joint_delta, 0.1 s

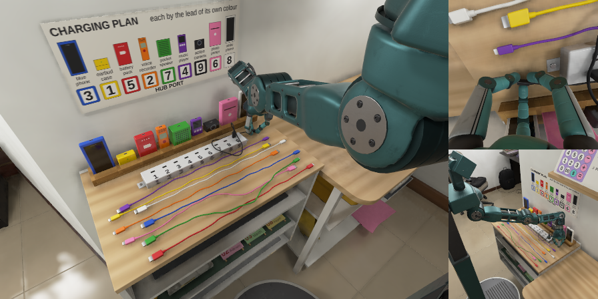R joints 19 61 23 -37 -99 -68, 575 -242 16, 1 0 -100, 67 75 1, 16, tips 0 -16 153, 14 8 153, -15 9 153. Torso joints 632. Base. Camera 10 283 592, 61 -42 -67, -55 -83 1

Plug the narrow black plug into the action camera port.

R500505486501508506491t500504498i494496497m506497497 B500500500
